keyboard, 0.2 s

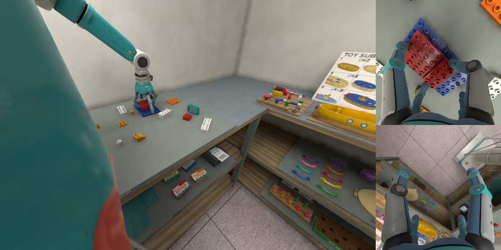R 521 -24 -135, 0 100 0, -61 0 79, 126, tips 0 -73 123, 72 0 123, 0 72 123, -72 0 123. L -216 281 601, -8 99 14, 81 -1 58, 57, tips 0 34 122, 76 0 122, 0 -36 122, -78 0 121. Base. Head 52 34. Camera 327, 0 57 82, 100 0 0

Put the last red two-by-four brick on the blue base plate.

L> a1 f1 w1 x15
